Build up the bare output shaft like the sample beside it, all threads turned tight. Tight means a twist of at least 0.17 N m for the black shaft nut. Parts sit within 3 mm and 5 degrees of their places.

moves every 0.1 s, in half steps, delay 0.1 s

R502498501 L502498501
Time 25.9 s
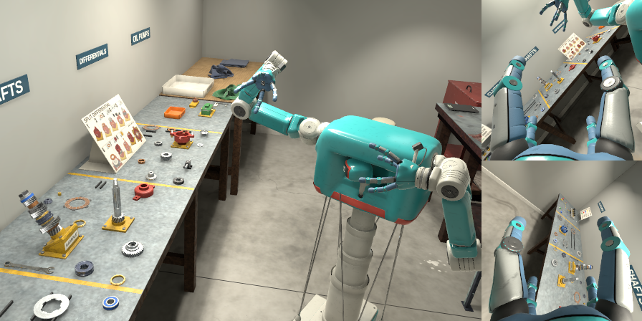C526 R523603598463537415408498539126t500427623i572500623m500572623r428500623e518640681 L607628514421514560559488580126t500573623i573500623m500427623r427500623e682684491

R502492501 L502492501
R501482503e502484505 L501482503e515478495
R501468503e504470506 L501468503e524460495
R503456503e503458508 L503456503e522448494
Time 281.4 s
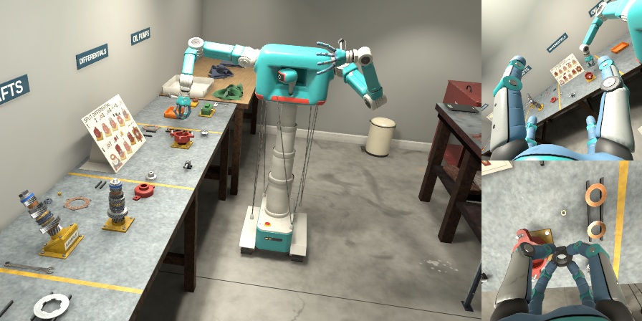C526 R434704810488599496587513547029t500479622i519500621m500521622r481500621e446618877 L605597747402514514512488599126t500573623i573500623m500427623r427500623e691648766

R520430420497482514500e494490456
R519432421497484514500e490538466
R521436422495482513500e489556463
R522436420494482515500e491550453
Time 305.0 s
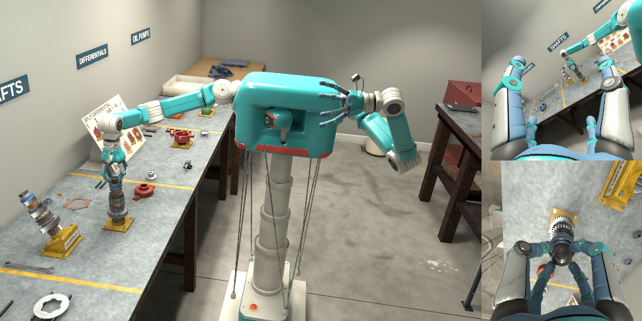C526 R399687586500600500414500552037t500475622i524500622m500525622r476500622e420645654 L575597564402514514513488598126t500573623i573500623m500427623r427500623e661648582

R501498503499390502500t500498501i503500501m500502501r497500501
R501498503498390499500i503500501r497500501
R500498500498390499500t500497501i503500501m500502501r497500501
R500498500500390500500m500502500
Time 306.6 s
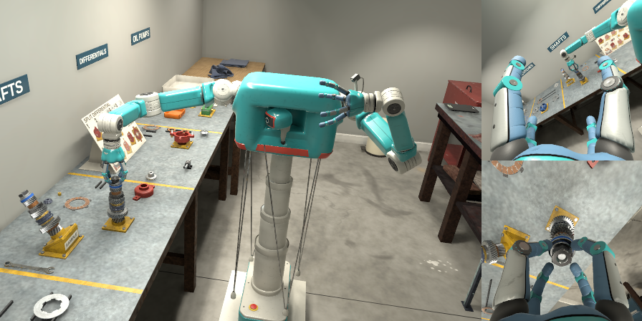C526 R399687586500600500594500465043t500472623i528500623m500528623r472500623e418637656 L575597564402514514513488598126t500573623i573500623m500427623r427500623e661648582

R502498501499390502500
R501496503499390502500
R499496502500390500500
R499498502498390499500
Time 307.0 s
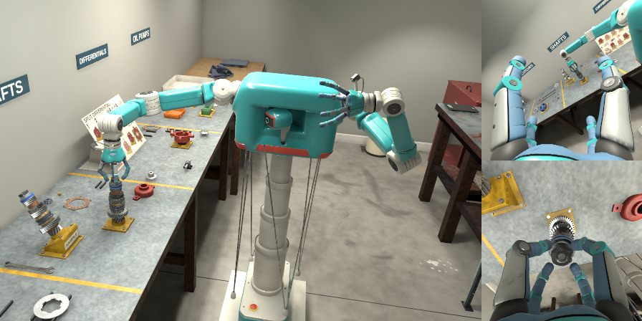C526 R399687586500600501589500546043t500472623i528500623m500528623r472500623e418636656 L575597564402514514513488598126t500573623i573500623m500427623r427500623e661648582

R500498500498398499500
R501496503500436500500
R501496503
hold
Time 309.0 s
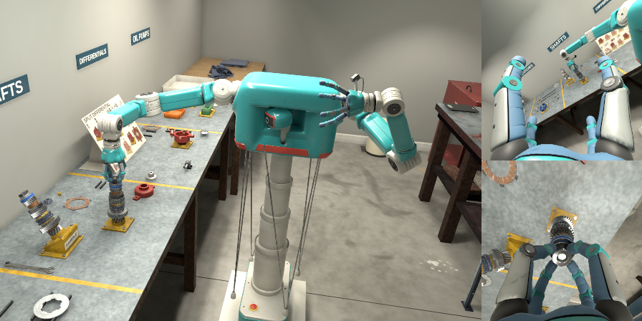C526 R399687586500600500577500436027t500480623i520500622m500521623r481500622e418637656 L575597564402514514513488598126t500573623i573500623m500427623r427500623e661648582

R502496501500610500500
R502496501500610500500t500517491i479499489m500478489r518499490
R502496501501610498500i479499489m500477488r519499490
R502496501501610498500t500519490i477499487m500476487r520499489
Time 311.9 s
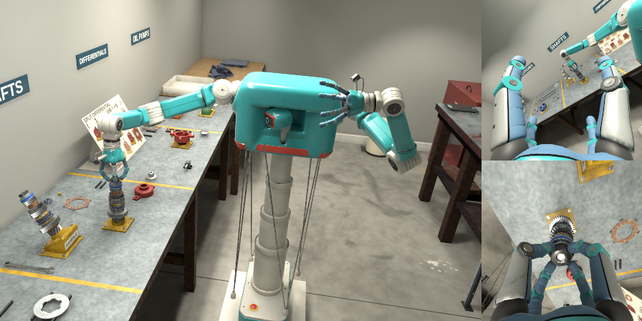C526 R399687586500600501459500591034t500476623i522500623m500523623r478500622e421646654 L575597564402514514513488598126t500573623i573500623m500427623r427500623e661648582

R501498503499392502500
R500496500499390502500
R500496500498390499500i502500501r498500501
R500496500498390499500
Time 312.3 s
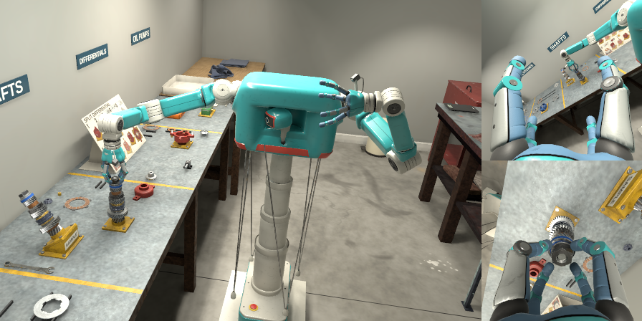C526 R399687586500600500410499543042t500472623i527500623m500528623r473500623e420644655 L575597564402514514513488598126t500573623i573500623m500427623r427500623e661648582

R501498503500390500500
R501498503500390500500
R502498501500390500500
R500496500499390502500
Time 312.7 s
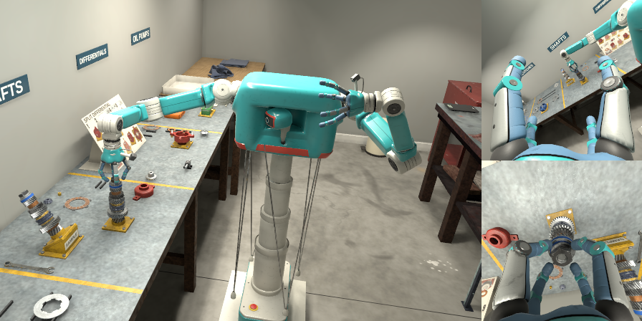C526 R399687586500600500407500462043t500472623i528500624m500528623r472500623e419642655 L575597564402514514513488598126t500573623i573500623m500427623r427500623e661648582

R499496502498390499500
R501498503498390499500
R501498503499390502500
R499496502499390502500
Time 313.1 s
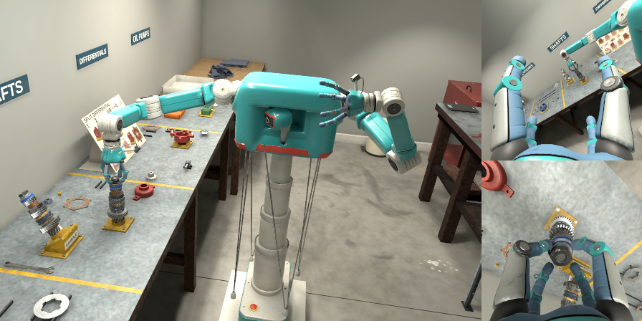C526 R399688586500600500476500403043t500472623i528500624m500528623r472500623e419640656 L575597564402514514513488598126t500573623i573500623m500427623r427500623e661648582

R500496500500390500500
R502498501500390500500
R501498503500390500500
R499498502500390500500
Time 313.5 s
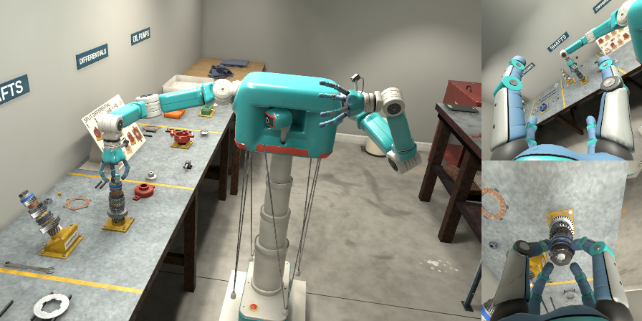C526 R399687586500600500546500411043t500472623i528500624m500528623r472500623e418638656 L575597564402514514513488598126t500573623i573500623m500427623r427500623e661648582

R500496500498390499500e497486501
R502496501498390499500
R501496503499390502500
R499498502499390502500
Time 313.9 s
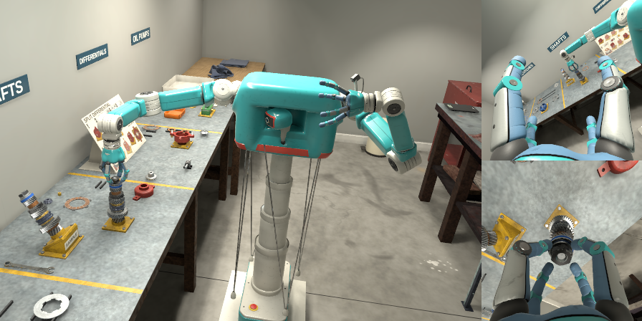C526 R399687586500600501599500485043t500472623i528500624m500528623r472500623e418636656 L575597564402514514513488598126t500573623i573500623m500427623r427500623e661648582

R499498502498390499500
R499498502498390499500
R499496502499392502500
R502496501499398502500
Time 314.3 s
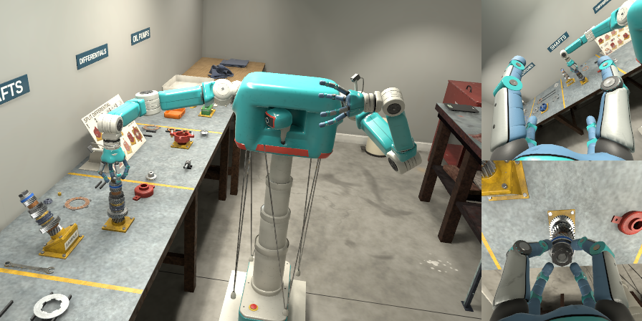C526 R399687586500600500578500563043t500472623i528500624m500528623r472500623e418635656 L575597564402514514513488598126t500573623i573500623m500427623r427500623e661648582

R502498501500436500500
R501498503500478500500
hold
hold
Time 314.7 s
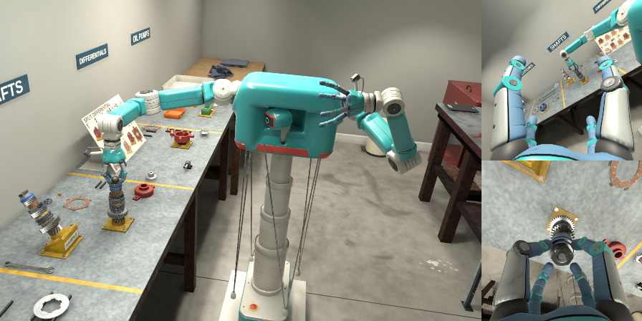C526 R399687586500600501548500588043t500472623i528500624m500528623r472500623e418635656 L575597564402514514513488598126t500573623i573500623m500427623r427500623e661648582

R500496500500506500500t500505500i495500500m500495500r505500500
R500496500500514500500t500511500i494500500r506500500
R499498502500534500500t500505500i494500500m500495500
R501498503500558500500t500506500i494500500m500494500r506500500
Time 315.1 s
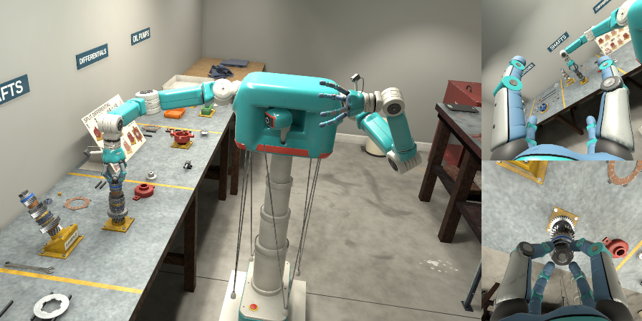C526 R399687586500600501555500583033t500478623i524500624m500525623r476500624e418635656 L575597564402514514513488598126t500573623i573500623m500427623r427500623e661648582

R501498503500582500500t500500499i495500500m500494500r506500500
R501498503500600500500t500507497i493500497m500494497r507500497
R501498503501608498500t500514494i483500491m500485493r515500492
R501496503501610498500t500519491i474500485m500478487r523500486
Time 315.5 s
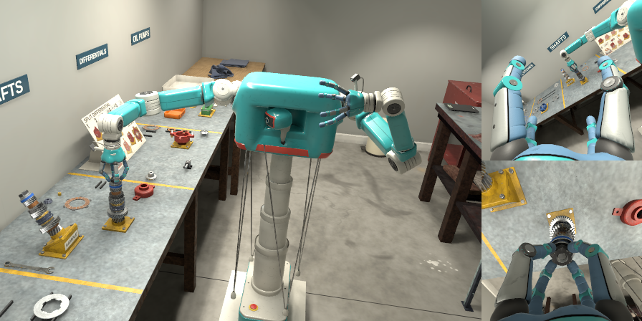C526 R399687586500600500594500533028t500479623i521500624m500521623r480500623e418636656 L575597564402514514513488598126t500573623i573500623m500427623r427500623e661648582

R501496503500610500500t500519490i474500484m500478487r524500485
R502496501500608500500t500516492i477500487m500480489r522500488e500500500
R502494501500610500500t500514494i481499490m500484492r518500491
R502494501500610500500t500516492i478499488m500481490r521499489
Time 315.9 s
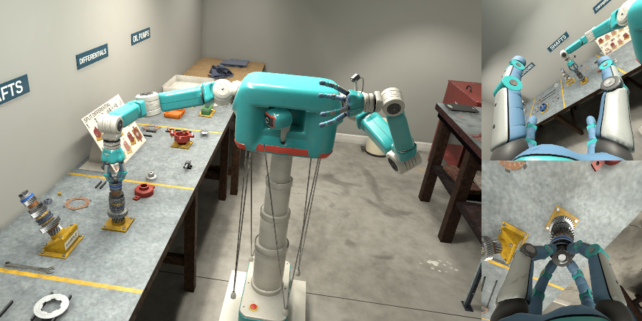C526 R399688586500600500593500462026t500481623i520500623m500520622r481500622e418637656 L575597564402514514513488598126t500573623i573500623m500427623r427500623e661648582

R502494501500610500500t500514493i481499490m500484492r518499491
R502494501501610498500i481499490r518499491
R502494501501610498500t500516492i478499488m500481490r521499489
R502496501500610500500t500518490i475499486m500478488r524499486
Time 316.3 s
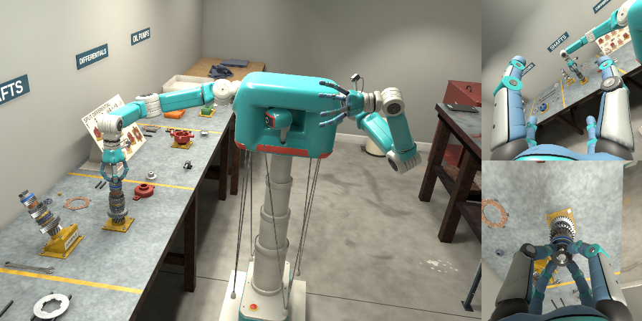C526 R399688586500600501534501406026t500481623i520500623m500520622r481500622e418638656 L575597564402514514513488598126t500573623i573500623m500427623r427500623e661648582

R502496501500610500500t500520489i473499483m500476486r526499484
R502494501500610500500i473499483r526499484
R500494500500610500500t500519489i473499483r526499484
R500494500500608500500i473499483r526499484
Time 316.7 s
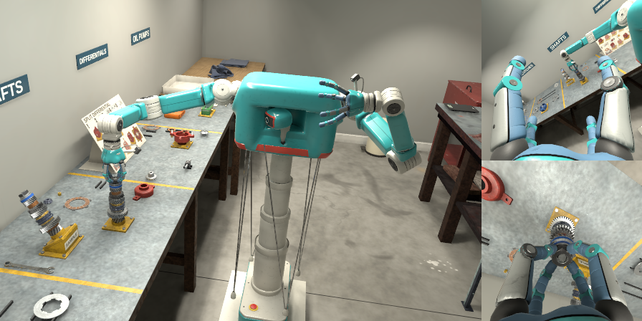C526 R399688586500600501445501417025t500481623i520500623m500520622r481500622e419640655 L575597564402514514513488598126t500573623i573500623m500427623r427500623e661648582

R500494500500608500500t500517491i476499486m500479489r523499487e502504501
R500494500500610500500t500519489i473498483m500476486r526499484
R500494500500610500500i473498483r526498484
R499494502500610500500i473498483r526498484
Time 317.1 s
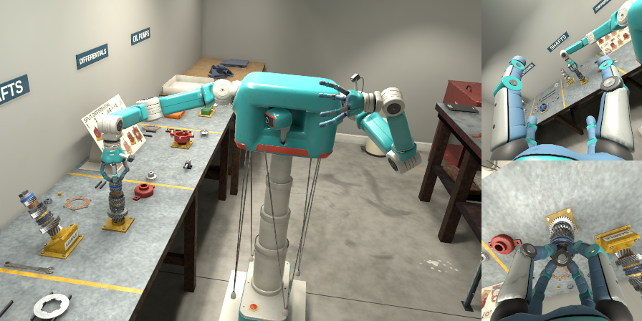C526 R399688586500600501401500484025t500481623i519500623m500520622r481500622e419642655 L575597564402514514513488598126t500573623i573500623m500427623r427500623e661648582

R499494502500610500500i473498483r526498484
R499496502500610500500i473498483r526498484
R499496502500610500500i473498483r526498484
R499494502502610501500t500517491i477498486m500479489r522498487
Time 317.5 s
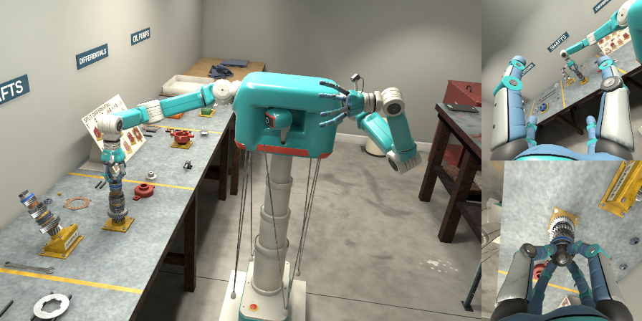C526 R399688586501600500421500562025t500481623i519500622m500520622r481500622e420645654 L575597564402514514513488598126t500573623i573500623m500427623r427500623e661648582

R499496502502610501500t500514492i480498489m500483491r519498489e503508497
R499496502500602500500t500514493i481498490m500484492r518498491
R498494504500564500500i480498489m500482491r520498489
Ri481497490m499484492r519498490
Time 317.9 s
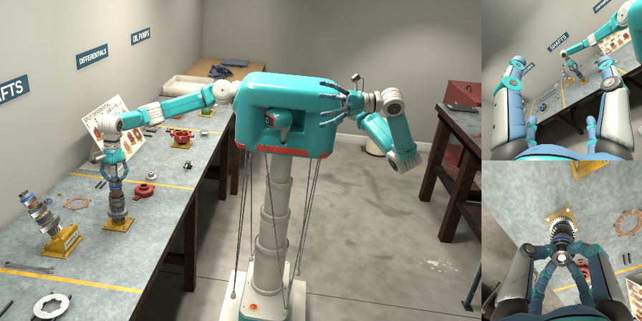C526 R399688586500600500485500599026t500481622i520500622m500520622r480500622e421647654 L575597564402514514513488598126t500573623i573500623m500427623r427500623e661648582

Ri480497489m499482491r520497489
Rt500517491i477497487m499480489r522497487
Rt500514494i481498491m500483492r518498491
R501496503500496500500t500505498i493499497m500494498r507499497
R501496503500488500500t500499500i501500500m500501500r499500500
R501496503500468500500t500498500i502500500m500502500r498500500
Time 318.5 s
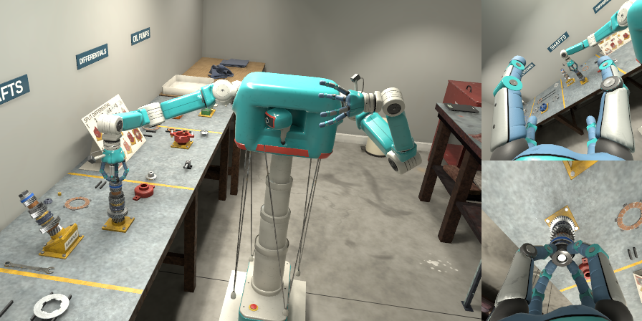C526 R399688586500600500489500599026t500481623i520500623m500520622r480500622e421647654 L575597564402514514513488598126t500573623i573500623m500427623r427500623e661648582

R501496503499444502500t500497500i503500500m500503500r497500500
R501496503499418502500t500496500i504500500m500504500r496500500
R501498503500398500500t500494499i506500500m500506500r494500500
R499498502500392500500m500506500
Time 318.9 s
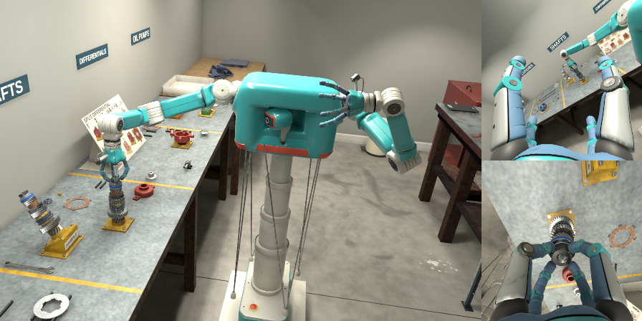C526 R399688586500600500450500587034t500476623i523500623m500524623r477500623e420646654 L575597564402514514513488598126t500573623i573500623m500427623r427500623e661648582

R500498500500392500500t500497500m500503500
R500496500498390499500
R501496503498390499500
R501498503500390500500
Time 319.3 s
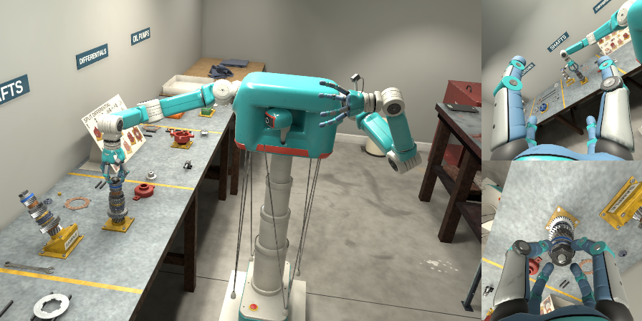C526 R399688586500600500403500523043t500472623i528500623m500528623r473500623e420643655 L575597564402514514513488598126t500573623i573500623m500427623r427500623e661648582

R499498502500390500500
R500496500498392499500
R502498501497390501500
R501498503499390502500e495482502
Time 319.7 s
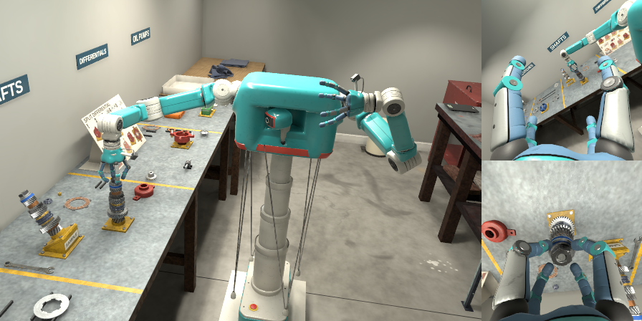C526 R399688586500600500417501444043t500472623i528500623m500528623r472500623e419641655 L575597564402514514513488598126t500573623i573500623m500427623r427500623e661648582

R499498502500390500500
R499496502500390500500
R502498501500390500500
R502496501498390499500
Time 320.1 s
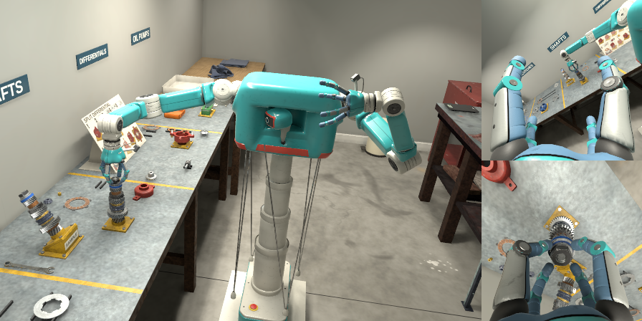C526 R399688586500600500486500401043t500472623i528500623m500528623r472500623e418638656 L575597564402514514513488598126t500573623i573500623m500427623r427500623e661648582

R499496502498390499500
R499496502499390502500
R499496502499392502500
R502498501500390500500
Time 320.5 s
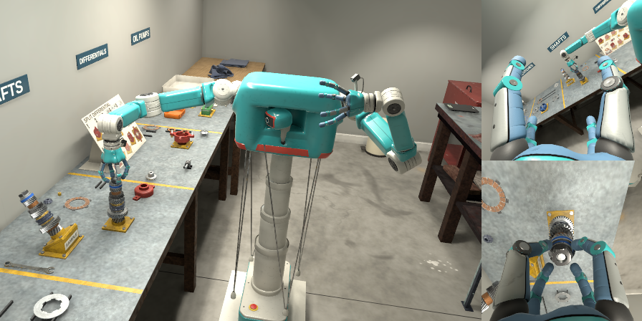C526 R399688586500600500564500423043t500472623i528500623m500528623r472500623e418637656 L575597564402514514513488598126t500573623i573500623m500427623r427500623e661648582

R502498501498390499500
R501498503498390499500
R499498502499390502500
R499496502499392502500
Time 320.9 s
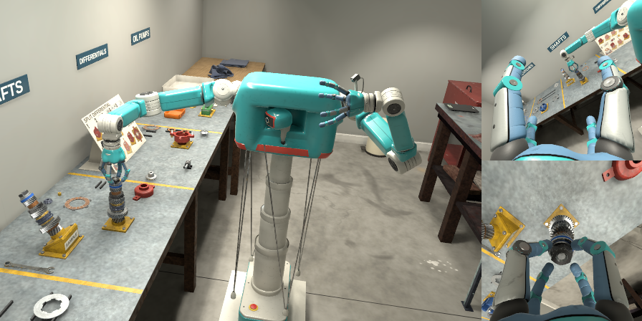C526 R399688586501600500600499495043t500472623i528500623m500528623r472500623e418636656 L575597564402514514513488598126t500573623i573500623m500427623r427500623e661648582

R501496503500398500500
R501498503500436500500
R499498502500478500500
hold
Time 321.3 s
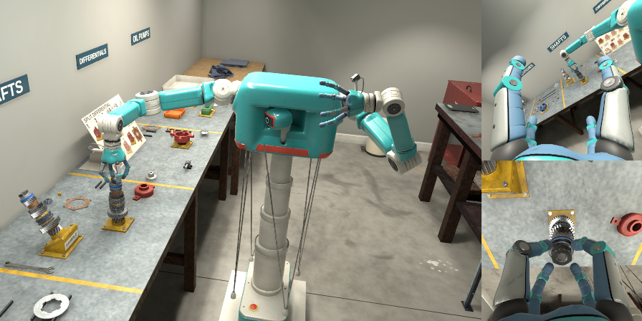C526 R399688586500600501582499557043t500472623i528500623m500528623r472500623e418635656 L575597564402514514513488598126t500573623i573500623m500427623r427500623e661648582

hold
R502496501498506499500t500504500i496500500m500497500r503500500
R502498501498516499500t500510500i490500500m500489500r510500500
R499498502500536500500t500505498i493500498m500493498r507500498
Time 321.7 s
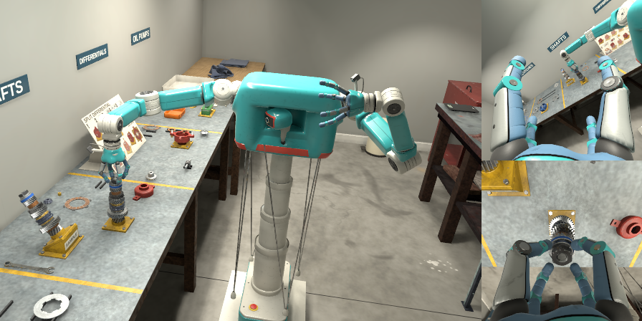C526 R399688586500600500581500559042t500473623i527500623m500528623r473500623e418635656 L575597564402514514513488598126t500573623i573500623m500427623r427500623e661648582

R499498502502556501500t500502500i498500500m500499500r501500500
R502498501500578500500t500504501i501500500m500496501r499500501
R502498501500596500500t500502501m500498501r498500501
R501498503500604500500t500504500
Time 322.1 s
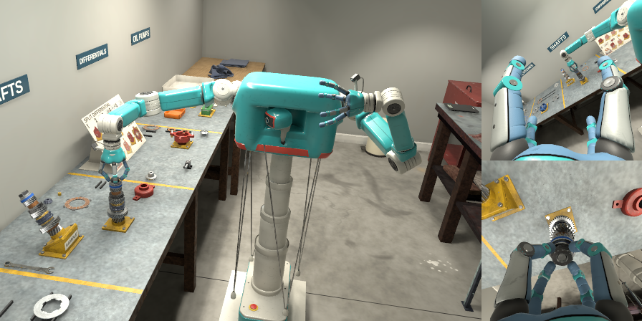C526 R399688586500600500598500522031t500478623i524500623m500523623r477500623e418636656 L575597564402514514513488598126t500573623i573500623m500427623r427500623e661648582

R501498503501604498500t500506497i493500497m500494497r507500497e500500500
R501498503501604498500t500514493i482500492m500483491r518500492
R501498503500604500500t500520489i473500485m500474485r527500485
R501496503500604500500t500518490i478500489m500476487r521500489
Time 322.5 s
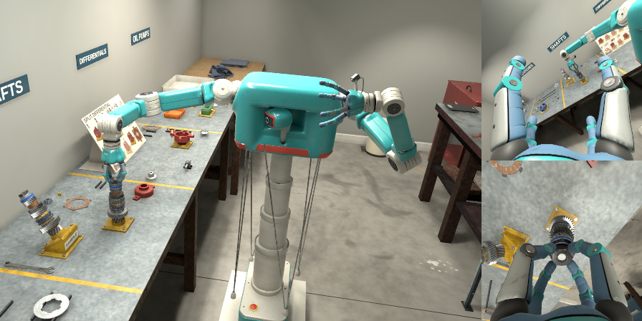C526 R399688586500600500585500447027t500480623i521500622m500520623r480500622e418637656 L575597564402514514513488598126t500573623i573500623m500427623r427500623e661648582

R502496501501604498500t500519490i477500488m500475486r522500488
R502496501501604498500t500520489i476500487m500474485r523500487
R502496501500604500500
R502496501500604500500
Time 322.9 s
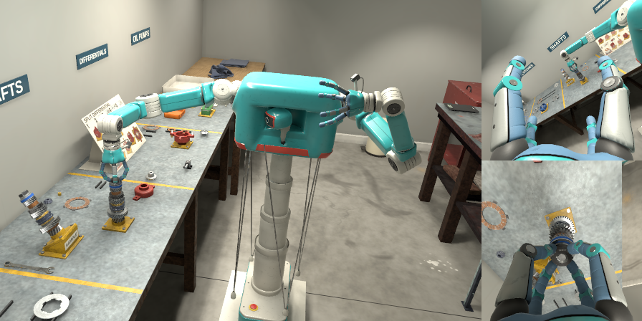C526 R399688586500600500522500402025t500481623i520500622m500519622r481500621e418638656 L575597564402514514513488598126t500573623i573500623m500427623r427500623e661648582

R502496501500604500500
R502496501501604498500
R502496501501604498500
R502496501500604500500
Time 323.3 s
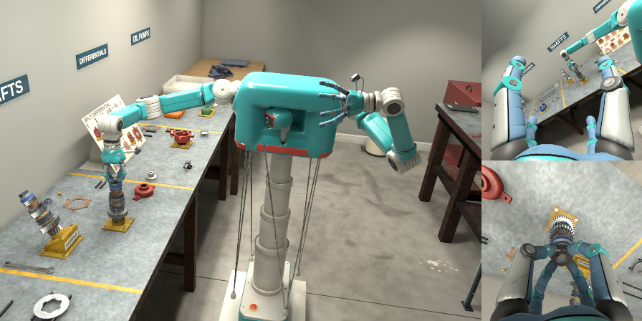C526 R399688586500600500447500416025t500481623i520500622m500519622r481500621e419640655 L575597564402514514513488598126t500573623i573500623m500427623r427500623e661648582

R502496501500604500500e500502500
R502496501500604500500t500518491i478500489m500476487r521500489
R502496501500598500500t500520489i476500487m500474485r523500487
R502496501500560500500t500514493i483500492m500481491r516500493
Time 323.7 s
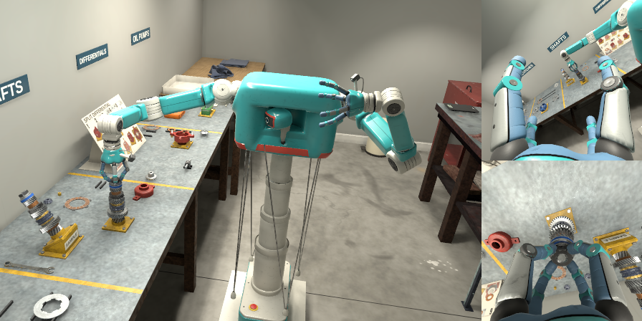C526 R399688586500600500405500469025t500481623i520500622m500519622r481500621e419641655 L575597564402514514513488598126t500573623i573500623m500427623r427500623e661648582

R502496501500522500500t500516492i481500490m500479489r518500491
Rt500518490i478500488m500476486r521500489
Rt500520489i476500486m500473484r524500486
R500496500500504500500
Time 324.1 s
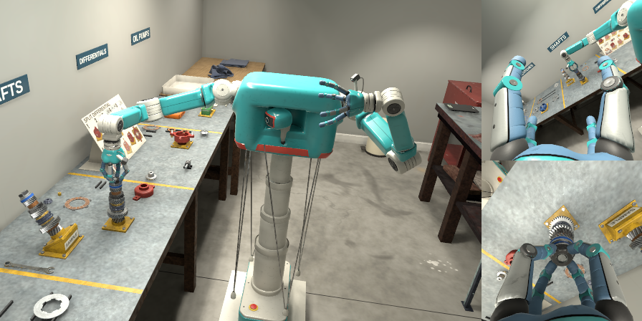C526 R399688586500600500400500506026t500481623i520500622m500520622r481500622e419642655 L575597564402514514513488598126t500573623i573500623m500427623r427500623e661648582

R500496500500526500500m500474484
R502496501500548500500
R500496500500560500500
R500496500500558500500
